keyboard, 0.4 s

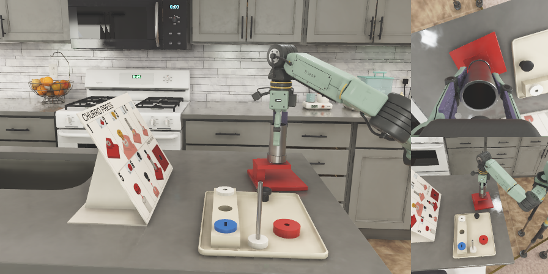R 225 256 1090, 0 100 0, -32 0 -95, 51. Base. Camera 400, 0 23 97, 100 -1 0

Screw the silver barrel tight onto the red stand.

> f1 e48 x6
